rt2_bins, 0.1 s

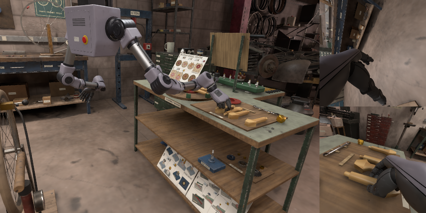R 450 -671 828, 42 -15 -90, -34 -94 0, 20, tips 14 30 124, 22 64 125, 5 66 124, -11 40 59, -27 37 54. L 188 446 667, -52 1 -85, -22 -97 12, 96, tips 15 12 123, 26 -105 124, 5 -106 125, -16 -106 122, -40 -102 103. Base. Camera -725 -1073 1232, 74 58 -33, 63 -78 4

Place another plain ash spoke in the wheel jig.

0 128 128 137 128 128 128 241 128 128 128 128 128 128 128 128 128 128 128 128 128 128 128 128 128 128 128 128 128 0 128 128 128 128 128 128 128 128 128 128 128 128 128 128 128 128 128 128
